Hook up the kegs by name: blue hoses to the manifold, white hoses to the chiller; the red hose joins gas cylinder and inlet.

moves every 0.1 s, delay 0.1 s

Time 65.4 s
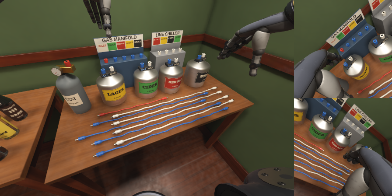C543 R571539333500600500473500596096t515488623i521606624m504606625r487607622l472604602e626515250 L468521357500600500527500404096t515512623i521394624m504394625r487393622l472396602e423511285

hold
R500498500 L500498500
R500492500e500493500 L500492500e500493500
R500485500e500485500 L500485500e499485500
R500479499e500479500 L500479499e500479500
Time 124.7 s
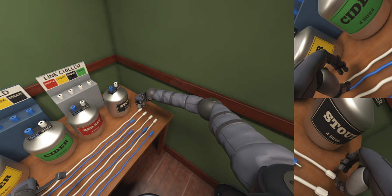C543 R489654395506599515423495563024t515527624i524566625m506566625r490540566l479539560e566586325 L385654266479597486579508439023t515472624i524434626m507434625r490460566l479461560e397608178

L489500486
L484499480
L482499477
L480500475
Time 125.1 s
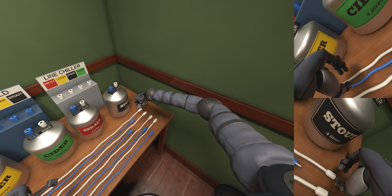C543 R489654395506599515423495563024t515527624i524566625m506566625r490540566l479539560e566586325 L380654259479597486579508439023t515472624i524434626m507434625r490460566l479461560e396602172

L479500475
L480500475
L481500476e520492478
L483500480e526502481
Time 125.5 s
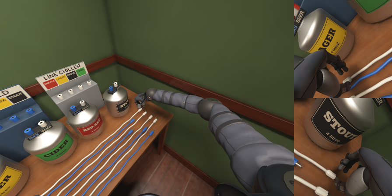C543 R489654395506599515423495563024t515527624i524566625m506566625r490540566l479539560e566586325 L371654248479597486579508439023t515472624i524434626m507434625r490460566l479461560e399592162

L487500483e523504487
L493500490e513502493
Re500497501 L498500497e505501498
Le501501501
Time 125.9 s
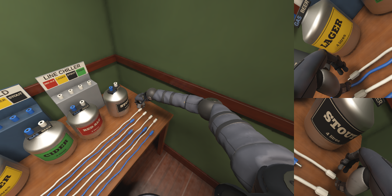C543 R489654395506599515423495563024t515527624i524566625m506566625r490540566l479539560e566586326 L366654243479597486579508439023t515472624i524434626m507434625r490460566l479461560e408592156

hold
R500501500 L500501500
R497505501 L497504503500501500500e500505503
R494510503500499500500 L493508506500502500500e501510506
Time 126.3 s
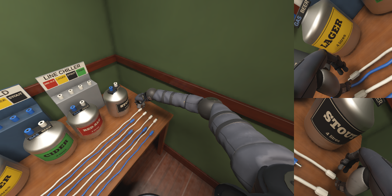C543 R489654395506599515423495563024t515527624i524566625m506566625r490540566l479539560e566585326 L366654243479597486579508439023t515472624i524434626m507434625r490460566l479461560e408593156

R492518505500498500500 L490515508500503500500e503515508
R492522505 L490521508500504500500e501514509
R495520503500499500500 L493520505
R498515501 L497515502500501500500
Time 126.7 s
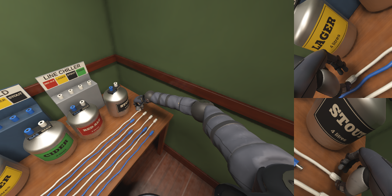C543 R486662397506599515421495562024t515527624i524566625m506566625r490540566l479539560e559588325 L362661246478597486576508435023t515472624i524434626m507434625r490460566l479461560e409598159

R500512500 L501510500
R500509500 L502507499
R500507500 L502506498
R500504500 L502505498
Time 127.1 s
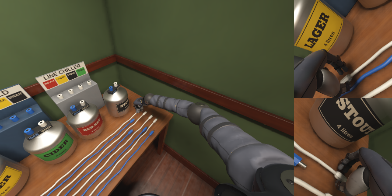C543 R485667397506599515421495561024t515527624i524566625m506566625r490540566l479539560e556591324 L362666246478597486575508435023t515472624i524434626m507434625r490460566l479461560e409600160

L501504498
hold
L500504499t501502500
hold
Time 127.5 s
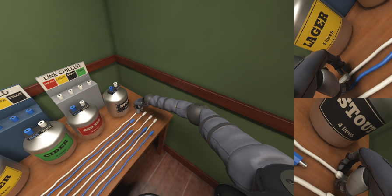C543 R485668397505599515421495561024t515527624i524566625m506566625r490540566l479539560e555592324 L362666246478597487575508435022t514471624i524434626m507434625r490460566l479461560e410601160

hold
hold
Rt501501500 L500499499t502503501
L499495499
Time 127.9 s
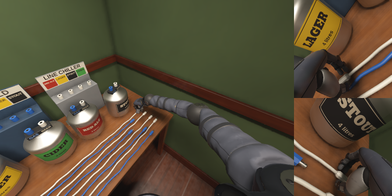C543 R485668397505599515421495561024t515527624i524566625m506566625r490540566l479539560e555592324 L363666246479597486575508435022t514471624i524434626m507434625r490460566l479461560e410601160

L498496500t502503501
Rt500501501 L497499502t500500501
Rt500500501 L497502503t499499500
L498504503
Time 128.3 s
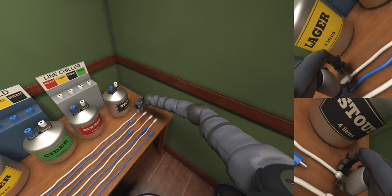C543 R485667397505599515421495561023t515528625i524566625m506566625r490540566l479539560e555592324 L362665246479597486576508435025t516474625i524434626m507434625r490460566l479461560e409600160

R500501500 L499504501
Rt500499499 L499503501
L500502500
hold
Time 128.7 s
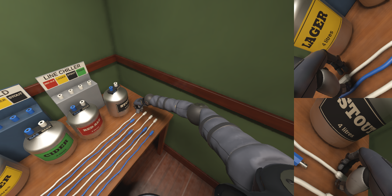C543 R485667397506599515421495561023t515528624i524566625m506566625r490540566l479539560e555592324 L361667247478597486576508435024t515473625i524434626m507434625r490460566l479461560e409602161

Rt499499500
hold
Rm500499500 Lt500498500i500503500m500502500
Rt500503500i500496500m500496500 Lt500495500i500506500m500505500
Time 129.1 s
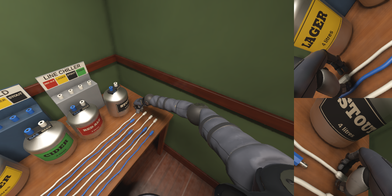C543 R485668397506599515421495561023t515528624i524566625m506566625r490540566l479539560e555592324 L361667247478597487576508435023t515472624i524435626m507434625r490460566l479461560e409602161

Rm500496500 Lt500495500i500506500m500505500
Rt500504500i500496500m500496500 Lt500495500i500506500m500506500
Rt500503500i500496500m500496500 Lt500500499i500501500m500506500
Rt500503500i500496500m500496500 Lt501494498i499504498m500502498
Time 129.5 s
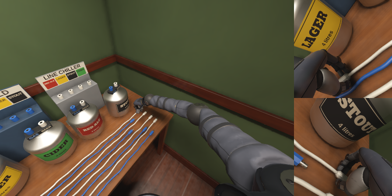C543 R485668397506599515421495561017t515530624i524562625m506562625r490540566l479539560e555592324 L361667247478597487576508435015t515469625i524440626m507439626r490460566l479461560e409602161

Rt501500500i499500500m501500500 Lt501485496i498507498m499504497r500499498l500500498
Rt501508498i499497499m500497498r500500499l500500499 Lt502478493i498510497m499507496r500500497
Rt502516495i499494498m500494497r500500497l501500497 Ll501500497
Rt502520493i499491497m499492496 Lt502487496i499508497m500506498r500500497
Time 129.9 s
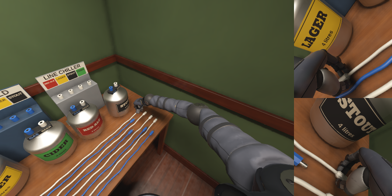C543 R485668397506599515421495561015t515531624i523561625m506561625r490540566l479539560e555592324 L361667247478597486575508435012t515467624i524440626m506440625r491459564l479461558e409602161

Rt502518494r500500497l501501497 Ll501499497
Ri498490496m499491496r500500497l501500497 Lt501487496m500506497r500500497
Rt501517494r500500497l500500498 Lr499500497l500500498
Rt501514496i499492498m500493498r500500497l500500498 Ll500500498
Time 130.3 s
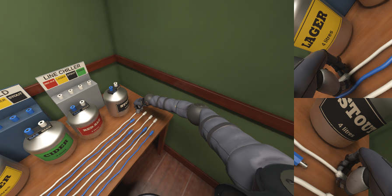C543 R485668397506599515421495561012t515533624i524560625m506560625r490540561l479539555e555592324 L361667247478597486576508435012t515467624i524441626m507440625r491460560l479460555e409602161

Rt501512497i499493498m500494498r500500497l500500498 Lr500499497l500500498
Rl500501498
Rr500501498l500501498 Ll500499498
Rt501513496 Lr499499499
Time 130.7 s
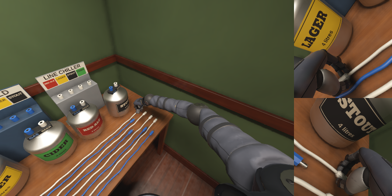C543 R485668397505599515421495561013t515532624i524560625m506560625r490540558l479540553e555592324 L361667247478597486576508435012t515467624i524441626m507440625r491459557l479460552e409602161

R500498500500501501500t501514495i499492497l500501499 L501496502t502485495i498509497m499507497
R499494499500502503500m500493497r499501499l500501499 L502489504r499498499l500499499
R499485498499503506500 L505479510502499500500e493496501
R498478497499505509500r500501499l500501499 L508469517505498499500e493498503
R497473497499507511500 L510464522508496498500e496504506
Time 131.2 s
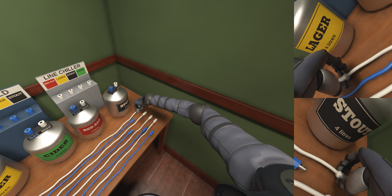C543 R485664396501599515423492564013t515532624i524560625m506560625r490541557l478541551e558591324 L363662249479597488576508435012t515467624i524441626m506440625r490457556l478458551e408601161

R497472498498508512500r500502499 L510463526510494498500e498510509
R498472500498508512500 L510463528511494498500e497513514
R497472501498507513500 L510464530511494497500e495516519
R497473501498507513500 L511466531511494497500e492517523
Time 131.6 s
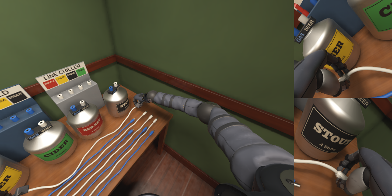C543 R483654396488598513432482571013t515532624i524560625m506560625r490543556l478542551e567590324 L366649259481598498580514442012t515467624i524441626m506440625r490457556l478458551e406604166

R497474502498508512500 L511467532512494498500e490517528
R498475503498508512500 L510467533512494498500e489517532
R497475504498508513500 L510468534511494498500
R497475505498508513500 L510469535511494498500
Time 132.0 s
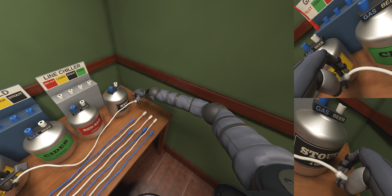C543 R481640396469594513447471580013t515532624i524560625m506560625r490543556l478542551e572590322 L372632275485598516586521454012t515467624i524441626m506440625r490457556l478458551e402612177

R496475505497507512500 L510470535511494498500
R496476505497507512500 L510471536511494498500
R496476505498508513500 L510472537512494498500
R495477505498508513500e500506497 L510473537512494498500
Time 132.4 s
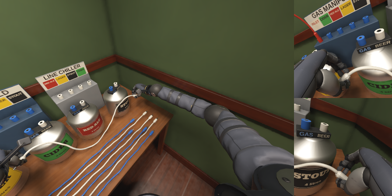C543 R479629399453587514463466586013t515532624i524560625m506560625r490543556l478542551e574592321 L376618291485594530591525466012t515467624i524441626m506440625r490457556l478458551e398619197

R495478505498508513500 L510474537512494498500
R494477505498508513500 L509475538512494498500e502504550
R494478505497507512500 L509476539512493498500e505502549
R494478505497507512500 L509478540512493498500e510501548
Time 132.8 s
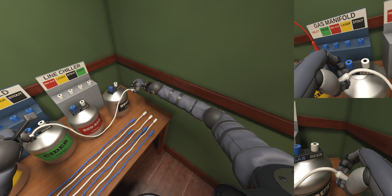C543 R476619401439577518481463591013t515532624i524560625m506560625r490543556l478542551e573595319 L380606308484588545594527480012t515467624i524441626m506440625r490457556l478458551e398622219

R494479505498508513500 L509479540513494498500e513500545
R494480506498508513500 L508480540513494498500e514499542
R493479506497507512500 L507481540513493498500e516497540
R493480506497507512500 L507483541513493498500e517495538
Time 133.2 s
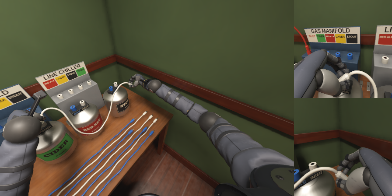C543 R473609404428565523498465594013t515532624i524560625m506560625r490543556l478542551e568600318 L383597326481579559596527495012t515467624i524441626m506440625r490457556l478458551e403622240

R493481506497508513500 L507485542514493498500e518494535
R492482505497508513500 L506486542514493498500e518493533
R492482505497508513500 L505487542514493499500e518492531
R491484505497507512500 L503490542514493499500e518491529
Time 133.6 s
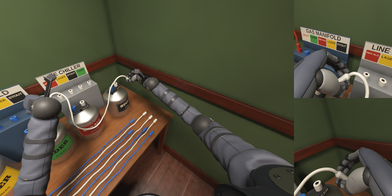C543 R470601406420554528513470595013t514532624i524560625m506560625r490543556l478542551e561604316 L386591343477568570597524509012t514467624i524441626m506440625r490457556l478458551e410620256

R490485506497507512500 L503493542514493498500t503484495e514488527
R490486506497508513500 L502495542515492498500t504481494i498510496m500508497e506483525
R489488505497508513500 L501498541515492498500t504479493i498511496m500509497e498478524
R488491505497507513500t503515496 L499501540515492498500t504478492i498512495m500510496e495476523
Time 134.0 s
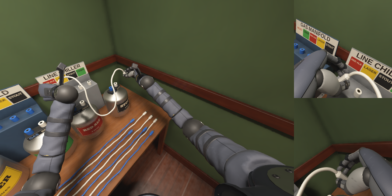C543 R465593409414538536530480593013t514532624i524560625m506560625r490543556l478542551e550607313 L387586365469551580595517526012t514467624i524441625m506440625r490457556l478458551e416614268

R487494506497507513500t503516495 L496503538515492498500e500477523
R487498506497507511500 L494506532513493498500e509482521
R488502505498506510500e475500492 L494508526511494499500e513487518
R491503504499504507500t502515496e485499496 L496508517509495499500e510490512
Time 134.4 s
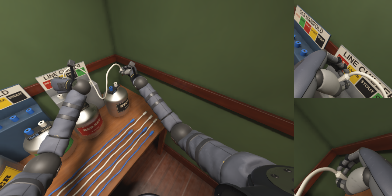C543 R460590412413525542541490591013t515532624i524560625m506560625r490543556l478542551e537609310 L386586380461535585592509539012t514467624i525442625m507440625r490457556l478458551e417604278

R495503502499503504500e492499499 L497506510506497499500
R497501501 L498503504t504482494i497509497m499508497
R498500500499500501500 Lt504485495i497508497m499507497
hold
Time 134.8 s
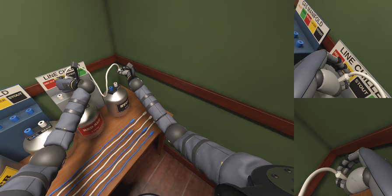C543 R457591414413518547547496588013t515532624i524560625m506560625r490543556l478542551e533609308 L383588387456526586589504545012t514467624i525442625m507440625r490457556l478458551e420601282

R501500500500500500500
hold
L500500500
hold
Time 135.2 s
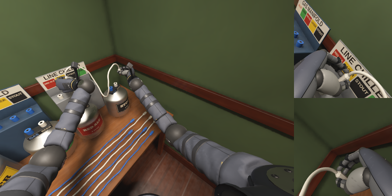C543 R457591414413517547547497588013t515532624i524560625m506560625r490543556l478542551e533609309 L384589387456526586589503545012t514467624i523441625m506440625r490457556l478458551e420602282

hold
R494502494e499502498 L506502506
R487506488501500499500e498503496 L512506512501499499500
R481514485502500499500e497505494 L517513517
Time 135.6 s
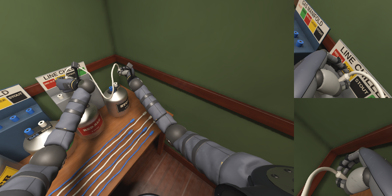C543 R456591413413517547547497588013t515532624i524560625m506560625r490543556l478542551e533609309 L384589388456526586589503545012t514467624i523441625m506440625r490457556l478458551e421601283

R480519484502500499500e497506493 L518519518501500499500
R486520488e498505495 L512519513
R494515494501500499500e500503497 L505514505t504483495i499510497
R498509498e502501500 L502509501t503485495
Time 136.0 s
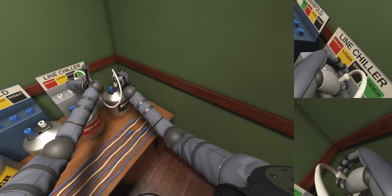C543 R449597407414518547547494588013t515532624i524560625m506560625r490543556l478542551e531611306 L390595395456526586589502545012t514467624i523441625m506440625r490457556l478458551e428597287

R500506500e504499502 L501506500
R501505500e504499503 L500505500
R501505500e503499502 L500505499
R500503500e502499501 L500504499
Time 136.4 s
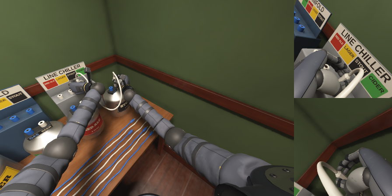C543 R448602407414518547547493588013t515532624i524560625m506560625r490543556l478542551e533611306 L391599396456526586589502545012t515467624i524441626m506440625r490457556l478458551e429597288

Re501500501
hold
Lt503482494i497511496m500508497
Rt502519493i498491497m500492496 Lt504476491i497514494m499511495l500500501
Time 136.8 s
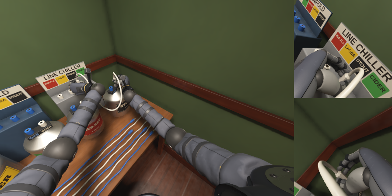C543 R448603407414518547547493588013t515532624i524560625m506560625r490543556l478542551e533611307 L391600395456525586589502545012t515467624i524441626m506440625r490457556l478458551e428598288

R499504501t504529488i497486495m499487494r500500501l501500501 L500505501t506463481i496521490m499517491r500500501
R499509501t504532485i497484494m499485493e501499501 L500509502t507456475i495524488m498521488
R498511500t504533484i497482493m499484492e502499501 L500511503t506455474i492524488m498521488
R498512501t504536481i496479491m499481490r500500499e501500501 L499512504i490521490m496522488r500500499
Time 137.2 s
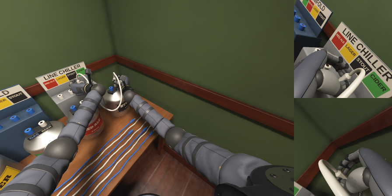C543 R448603407414517547547493588012t516534624i524561625m506560625r490543556l478542551e533611307 L391601396456525586589502545010t516467624i529443625m508441625r490457556l478458551e429598288

R497512502t504539478i495476489m499479488l500500499e500501500 Lt507455474i493523489m497523488
Rt504540476i494475488m498478487e500501500 L500509503i493524488m499524487l501500499
hold
Li494526488
